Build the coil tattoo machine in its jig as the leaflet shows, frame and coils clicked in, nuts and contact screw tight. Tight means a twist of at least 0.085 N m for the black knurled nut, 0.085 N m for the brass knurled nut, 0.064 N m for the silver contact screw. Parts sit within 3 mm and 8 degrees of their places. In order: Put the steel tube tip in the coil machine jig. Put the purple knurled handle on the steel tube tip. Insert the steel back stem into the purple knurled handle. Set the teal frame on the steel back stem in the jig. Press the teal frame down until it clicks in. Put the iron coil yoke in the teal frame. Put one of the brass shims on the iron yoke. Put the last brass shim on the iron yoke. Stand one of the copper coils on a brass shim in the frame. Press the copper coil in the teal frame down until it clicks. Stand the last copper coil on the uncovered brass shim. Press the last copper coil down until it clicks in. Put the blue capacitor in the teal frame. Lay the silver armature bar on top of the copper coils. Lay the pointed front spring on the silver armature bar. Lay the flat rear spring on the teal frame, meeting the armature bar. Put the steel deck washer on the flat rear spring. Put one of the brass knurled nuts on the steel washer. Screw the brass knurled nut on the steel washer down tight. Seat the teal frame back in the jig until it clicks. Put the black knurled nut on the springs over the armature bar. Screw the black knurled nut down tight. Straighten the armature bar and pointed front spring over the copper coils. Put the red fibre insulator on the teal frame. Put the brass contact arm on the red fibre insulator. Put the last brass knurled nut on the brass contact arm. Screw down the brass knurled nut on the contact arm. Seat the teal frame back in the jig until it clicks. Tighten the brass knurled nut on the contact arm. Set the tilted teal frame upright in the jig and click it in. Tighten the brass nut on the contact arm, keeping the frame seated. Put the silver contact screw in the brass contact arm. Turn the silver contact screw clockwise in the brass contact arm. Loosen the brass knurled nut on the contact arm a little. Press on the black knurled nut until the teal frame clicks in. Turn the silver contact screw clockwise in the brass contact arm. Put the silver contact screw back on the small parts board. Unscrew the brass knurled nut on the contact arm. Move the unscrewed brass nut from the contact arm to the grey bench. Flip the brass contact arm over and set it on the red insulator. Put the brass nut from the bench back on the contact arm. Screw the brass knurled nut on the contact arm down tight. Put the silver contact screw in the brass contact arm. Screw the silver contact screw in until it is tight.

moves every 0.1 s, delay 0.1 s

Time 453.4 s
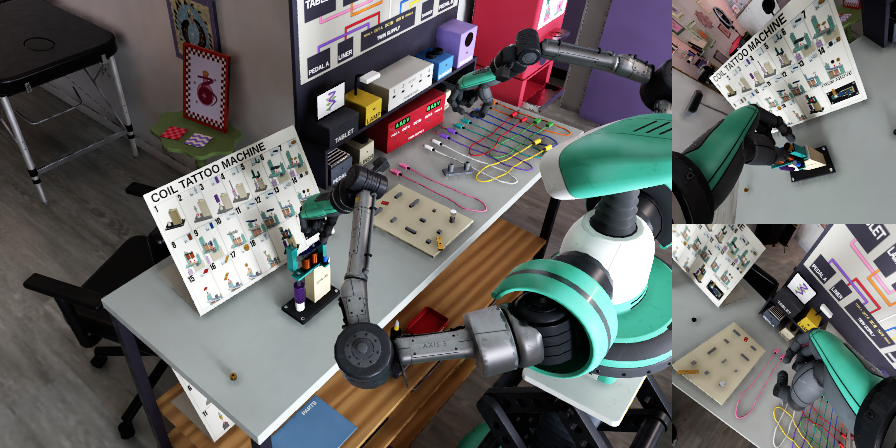C541 R576687573500600499414500550005t518533606i518562608m507543574r490540566l479539560e681656554 L489716497497600501586503449000t503464625i528444625m506456572r490460565l479460558e510700404

Lt512506500i489494500
Lt510503500i491498500
Lt506498499i495503499
Lt502492499i499508499
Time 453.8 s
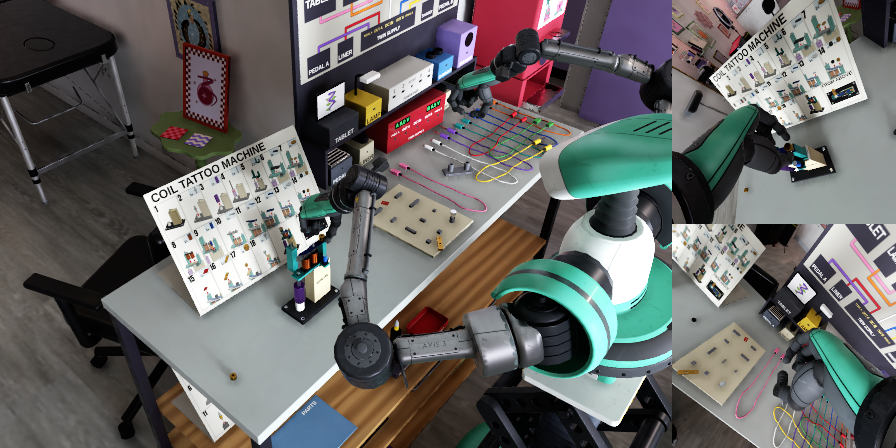C541 R576687573499600499414500550005t518533606i518562608m507543574r490540566l479539560e681656554 L489716497497600501586503449008t514469625i517437625m506456572r490460565l479460558e510700404

Lt501489498i501511498
Lt498490498i501510498
hold
Lt498491498i502509498
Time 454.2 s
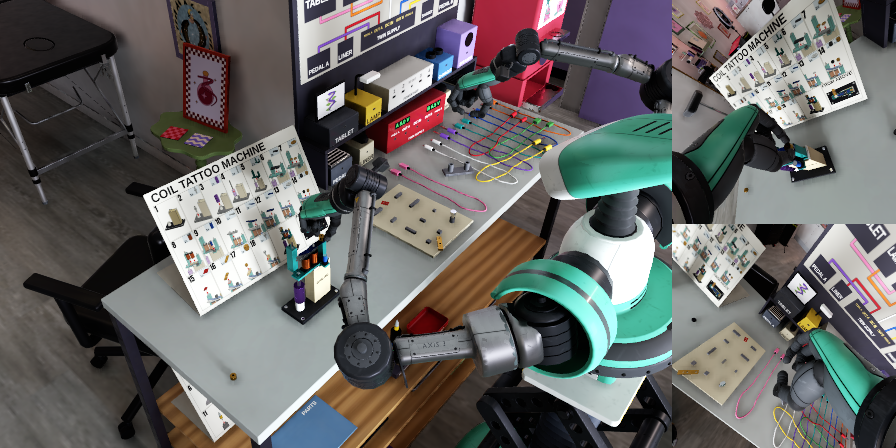C541 R576687573500600499414500550005t518533606i518562608m507543574r490540566l479539560e681656554 L489716497497600501586503449002t516466625i516441625m506456572r490460565l479460558e510700404

Lt498490498i504509497
Lt497489498
Li504509497
Lt497488497i502509497
